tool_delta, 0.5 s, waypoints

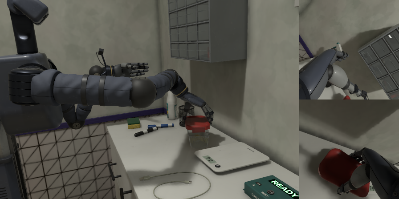R 176 352 1031, 0 100 0, 100 0 -7, 96, tips 15 -9 124, 21 103 125, 4 100 125, -13 100 122, -28 95 107. L -52 125 1255, 91 -2 -42, -42 -4 -91, 96, tips 15 12 123, 21 -106 124, 4 -106 125, -13 -107 122, -28 -104 102. Camera 1300, -2 23 97, 100 7 0

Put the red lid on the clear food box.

R507497513492495501484t500517503i499492502m501492500r501497501l500500501 L500500500
